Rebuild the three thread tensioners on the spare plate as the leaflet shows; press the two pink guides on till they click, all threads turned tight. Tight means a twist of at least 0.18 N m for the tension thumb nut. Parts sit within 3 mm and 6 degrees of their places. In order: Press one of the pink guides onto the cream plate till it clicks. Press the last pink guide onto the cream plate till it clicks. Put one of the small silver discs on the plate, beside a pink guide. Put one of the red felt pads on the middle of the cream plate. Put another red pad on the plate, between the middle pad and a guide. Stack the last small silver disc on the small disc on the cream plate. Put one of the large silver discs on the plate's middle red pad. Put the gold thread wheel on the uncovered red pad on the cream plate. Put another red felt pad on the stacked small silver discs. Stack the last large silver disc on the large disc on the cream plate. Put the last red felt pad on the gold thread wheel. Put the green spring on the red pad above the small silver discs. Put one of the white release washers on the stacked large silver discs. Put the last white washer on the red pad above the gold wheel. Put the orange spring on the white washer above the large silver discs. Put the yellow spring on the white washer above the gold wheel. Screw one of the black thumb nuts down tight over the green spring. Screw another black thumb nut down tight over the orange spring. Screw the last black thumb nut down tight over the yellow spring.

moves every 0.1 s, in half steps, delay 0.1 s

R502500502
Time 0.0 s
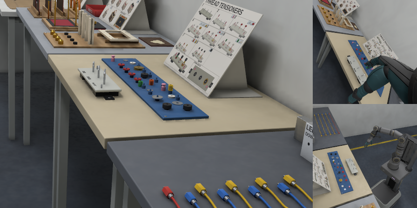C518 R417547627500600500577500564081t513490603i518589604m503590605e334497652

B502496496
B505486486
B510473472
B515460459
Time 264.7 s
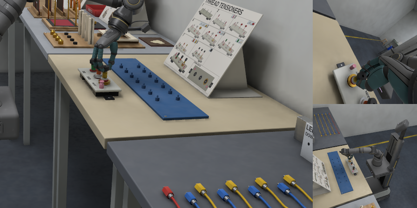C518 R470596634500600500424500435017t513523604i520554606m505553605e410541653

hold
hold
Rt501509498i499493498m500496498
R502496499500492500500t500501500i500499500m500499500
R502498499499454498500t500499500i500501500m500501500e466486512
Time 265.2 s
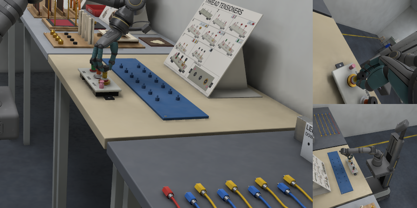C518 R470596634500600500423500437018t513523604i521554606m505553606e411542653

R501498497499410498500t500498500i500501500m500501500
R501498497499380498500t500498500i499501500m500502500
R502498495500370500500t500497500i499501500m500502500e404432454
R503500496500368500500t500498500i500501499m500503499
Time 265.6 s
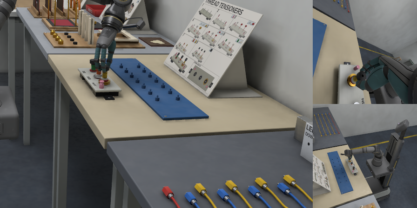C518 R470595634501600500467501406023t513521604i520558606m505556606e401537654

R501500497498370501500t500499500i500501499e421430376
R499502498498374501500m500502500
R502504499500376500500m500501500e479464285
R503508501500376500500
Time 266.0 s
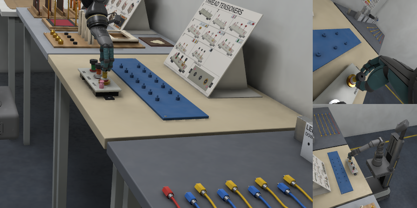C518 R470595634500600500546500411026t513520604i520559605m505559605e387525634

R503504501502374499500e497532281
R501500502502372499500
R502496499502372499500
R502498499501372497500e498588356
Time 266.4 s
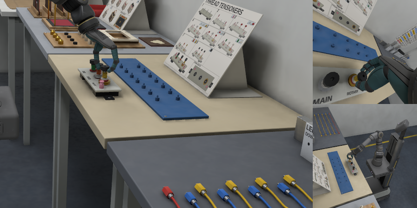C518 R470596634499600500596501472027t513520604i520559605m505559605e386528595

R502498499501372497500
R502498499500372500500
R502500499500370500500
R502502499500370500500
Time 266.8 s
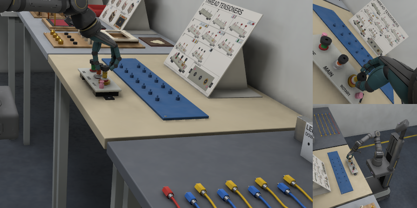C518 R470595634500600500586500550027t513520604i520559605m505559605e388547570

R502502499500370500500e597622475
R503502501500370500500
R503502501500370500500
R501500502500370500500e609546553
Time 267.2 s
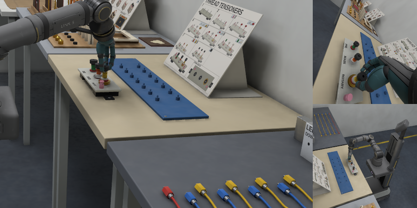C518 R470596634500600500511500599027t513520604i520559605m505559605e410572564

R500498500498370501500
R500500500498370501500e591498580
R500498500497372499500t500502500i500498500m500498500e572458587
R500496500499408498500t500505500i500495500m500495500e541450565
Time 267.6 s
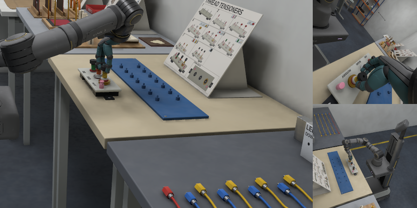C518 R470596634500600501443499582026t513520604i520559605m505559605e423575574

Rt500505500i500495500
Rt499500500i500495500m500495500e499470512
R500496500497504499500t500499500i500499500m500495500
R500498500498540501500t500507498i499497499m500498499
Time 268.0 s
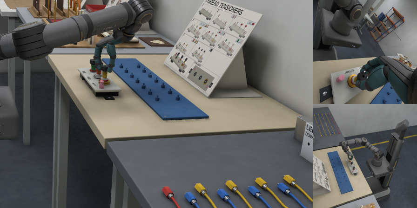C518 R470596634500600501421499561021t513520605i520554606m505554606e428569582

R502498499498582501500t501514496i499495498m500496497
R501498497500614500500t502519494i499492497m500494496
R499496498500628500500t502517495
R499496498502630499500t503516496
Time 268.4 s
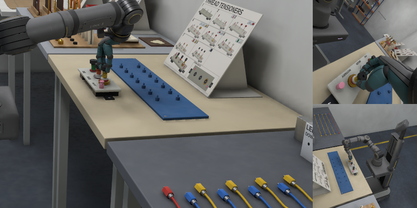C518 R470596634500600500461500592018t512523604i521554605m505554605e420565574

R500496500502630499500i498492498e379436468
R498496501502630499500m499492498
R498494501502630499500
R498494501502630499500
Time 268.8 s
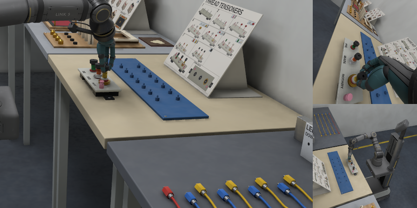C518 R470596634500600500550500586018t512524604i520554606m505554606e393548570

R500494500502630499500e398376619
R501494502500630500500
R501496502500630500500
R499500503500628500500e479446633
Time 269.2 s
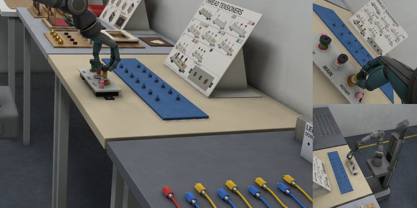C518 R470595634500600500595500532018t513524604i520555606m505554606e379531587

R501502502500624500500e515474589
R501500502500624500500e543486568
R501498502499626498500e555490584
R503498501497630499500
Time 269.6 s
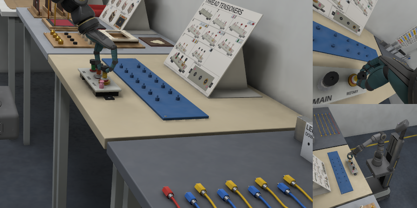C518 R470596634499600501589501454018t512524604i520555606m505554606e379524607

R502496499497630499500
R503496501498630501500
R501496502498630501500
R500496500498630501500
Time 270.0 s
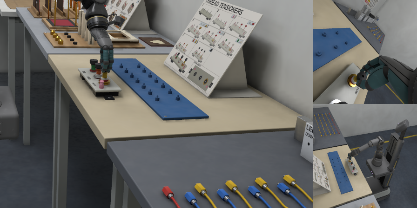C518 R470596634500600501526501404018t512523605i520554605m505553605e388524631

R502496499500628500500
R502496499500628500500
R502496499500626500500
R502496499501596502500
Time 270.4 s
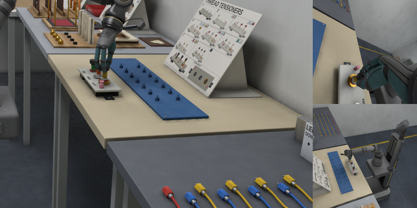C518 R470596634501600500447500415018t512523605i520554606m505553605e402536652

R502496499501554502500t504516495m500493496
hold
hold
hold
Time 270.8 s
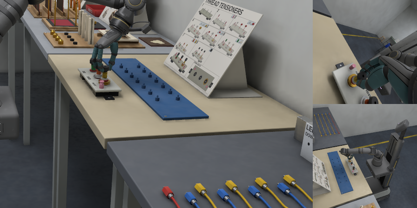C518 R470596634500600500422500437018t512524604i520554606m505553605e411543654

Rt502510497i499494498m500495498
R500496500500490500500t501502500i500499500m500499500
R499496498500452500500t500499500i500501500m500501500e465474497
R499498498502408499500t500499500i500501500m500501500
R500498500502380499500t500499500i500502500m500502500e413438472
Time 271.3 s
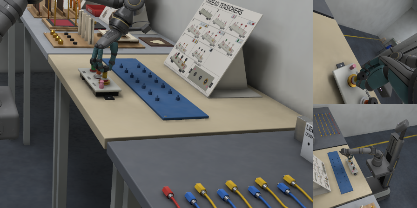C518 R470596634500600500428500431020t513522605i520555606m505554605e409542654

R500498500500372500500t500498500i500502500m500503500
R502498499498370501500t500497500i500503500m500503500e412430416
R502498499498370501500i500502500
R500498500500370500500t500499500
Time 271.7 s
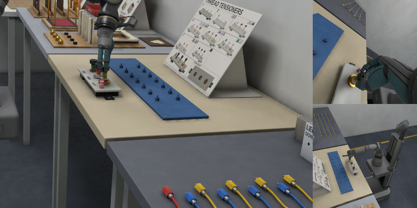C518 R470596634500600500508500400026t513519605i520558606m505558605e390527641

R500502500500370500500t500501500e466468296
R500504500500370500500m501500500e482498282
R503500501502370499500
R503498501502372499500
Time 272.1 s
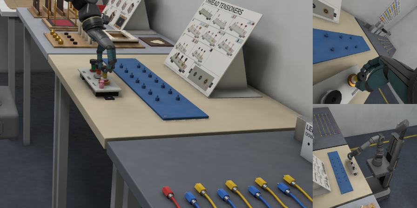C518 R470596634499600500572501431027t513519605i520559606m505558605e385523613

R502498499502372499500m500501500e489570338
R501500497501372497500
R501498497501372497500
R502500499500372500500
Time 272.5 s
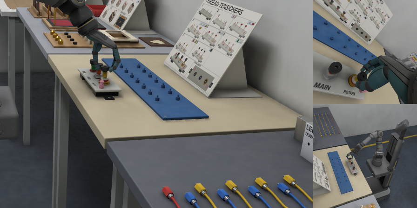C518 R470596634500600500600500506027t513520605i520559606m505559605e384535582

R504500498500372500500
R503502501500370500500
R502502499500370500500e602622476
R501502502500370500500
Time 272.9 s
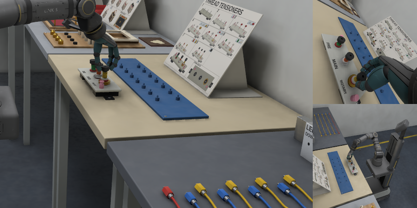C518 R470596634500600500564500577027t513520605i520559606m505559605e395559563

R502502499500370500500
R501500502498370501500e608544556
R500498500498370501500
R500498500498370501500e590490583
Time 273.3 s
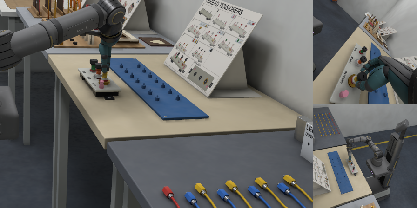C518 R470596634500600501487499599027t513520605i520559606m505559605e415574567

R500498500500378500500t500504500i500495500m500497500e565458582
R501496502499416498500t500506500i500493500m500495500e534448559
Rt500501500i500493500m500495500
Ri500495500m500495500e495474509
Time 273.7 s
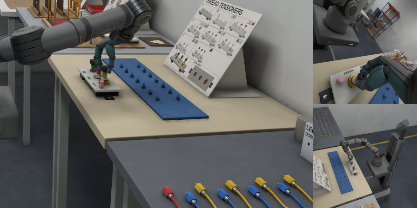C518 R470596634499600501423499564022t513521605i520555606m505556605e428570581

R501496497497510499500i500498499m500495500
R501496497497548499500m500497500
R501498497498592501500t500509498i499493498m500498498
R501498497500620500500t501515496i498490497m500495497
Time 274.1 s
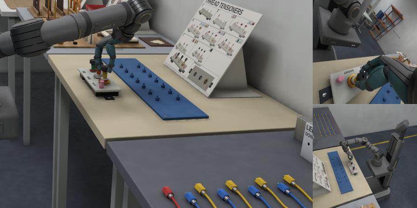C518 R470596634500600500426500568021t513520605i521554606m505553606e426567580

R501498497500630500500t503519495i498488497m499492496
R501496497500630500500
R499496498502632499500t504517495
R499496498502632499500e376412505
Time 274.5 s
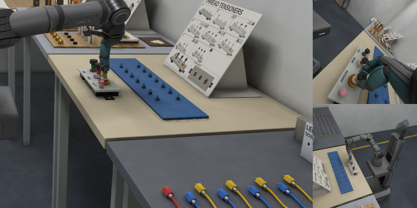C518 R470596634500600499495501600017t511523605i521553606m505553605e408559569

R499496498502632499500i497488496
R500494500502630499500
R500494500502630499500e399378630
R500494500500630500500
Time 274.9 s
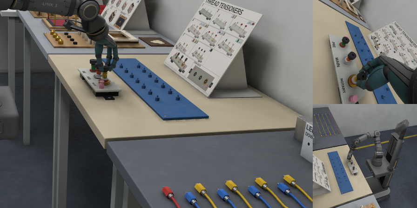C518 R470596634500600500570500571017t511523604i520553606m504553605e386541575

R498498501500630500500
R498502501500628500500e485454623
R498502501500626500500e522476581
R500498500500626500500t505515495i498486495e547486568
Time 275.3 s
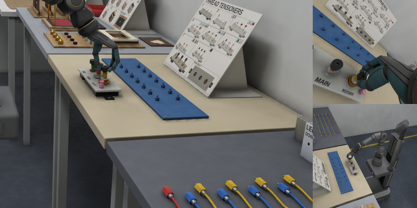C518 R470596634499600500600501498017t512524604i520554606m504553605e376525602

R501498502499628498500
R501500502497630499500
R501498502497632499500e547512660
R501496502498632501500
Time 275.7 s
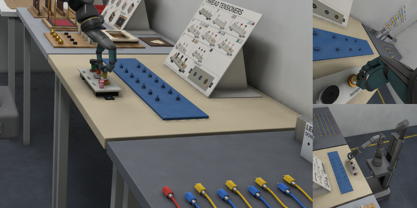C518 R470596634500600501568501427017t513523604i521553606m504552605e384523618

R499494503497630499500e555552658
R502496504499630498500
R501498502500630500500e587568586
R501498502500630500500
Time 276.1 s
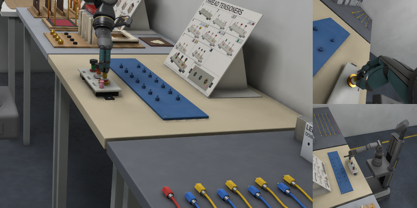C518 R470596634500600500492500400017t513522604i521552606m504551605e394530646

R503498501500624500500
R503498501498590501500
hold
R503496501500514500500
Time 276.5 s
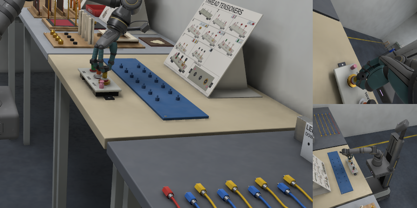C518 R470596634500600500427500432017t513523604i521553606m504552605e409542654

hold
hold
Rt502514497i498489497m500495498
R502498499500492500500t501505499i499496499m500498499
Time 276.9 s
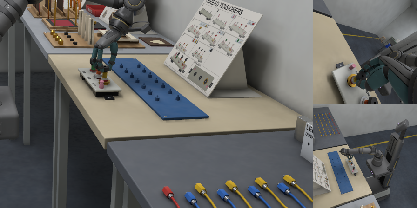C518 R470596634500600500423500437017t513523604i521553606m504552605e411543654

R502498499500456500500t500499500i500500499m500501500
R502498499500416500500t500498500i500501500
R502498499500390500500t500498500i500501500m500501500
R501498497499380498500t500497500i500501500m500502500e410438462
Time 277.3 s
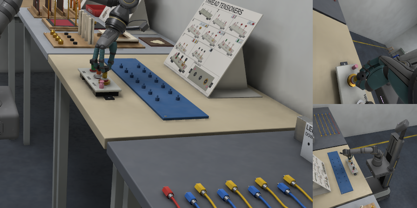C518 R470596634500600501447500415021t513521605i521556607m504554605e406540655

R501500497499378498500t500497500i499502500m500503500
R501500497499378498500t500499499i499502499m500503499e421432394
R502500499498378501500t500500499m500503500
R502502499498378501500t500501500i500502499
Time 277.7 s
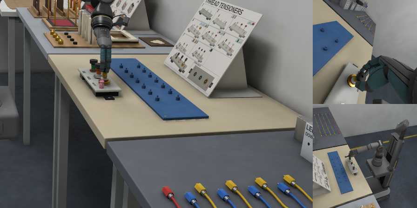C518 R470596634500600500521500402026t513519604i520558606m504557605e390528644

R503504501500378500500i500501500m501501501e491486277
R503506501502380499500m501500500
R503498501501380497500m501500500
R502496499501380497500e488560334
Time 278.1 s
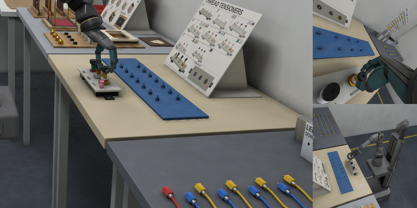C518 R470596634499600500584501446026t513520604i520559606m505558605e386524607

R502498499502380499500t499500500i500499500
R501498497502380499500
R502500499500380500500
R502500499500380500500
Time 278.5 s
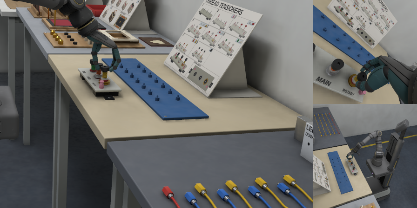C518 R470596634500600500598500519026t513520604i520558606m505558605e385537578

R502500499500378500500
R502502499500378500500e583632450
R502502499500378500500
R503502501500378500500
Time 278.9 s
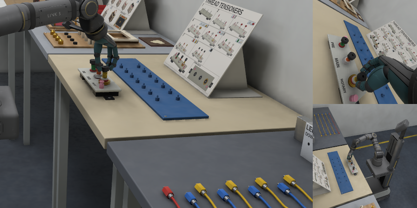C518 R470596634500600500557500582026t513520604i520558606m505558605e396561562

R503500501500378500500e600564531
R501500502500378500500
R500500500500378500500
R500498500497378499500
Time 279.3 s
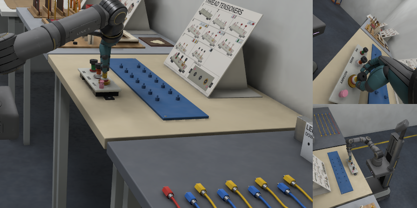C518 R470596634500600501483499599026t513520604i520558606m505558605e414575566

R500498500497378499500e571464581
R501498502497380499500e553434585
R500496500497386499500e533414586
R501496502497392499500i500498500m500499500e511386599
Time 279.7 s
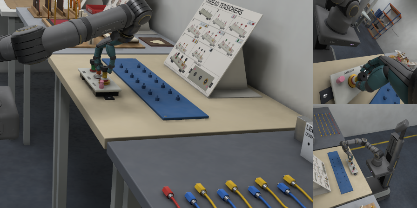C518 R470597634500600501419499559026t512520604i520558606m505558605e428571580

R500494500499420498500t500504500i500494500m500495500e493392586
R501492497i500494500m500495500
Rt500499500i500493500m500495500
Rt500501500i500497499m500499500
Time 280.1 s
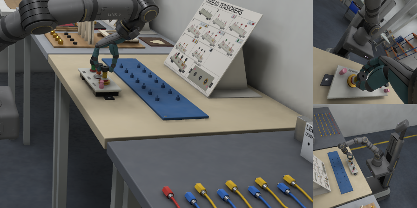C518 R470596634500600501402500519021t512521605i520554606m505555606e429554594

R502500499497508499500t501511498i499494498m500495498
R502504499498518501500t502520494i498490496m499491496
R502504499500546500500t502524491i497486495m499488494
R500502500500578500500
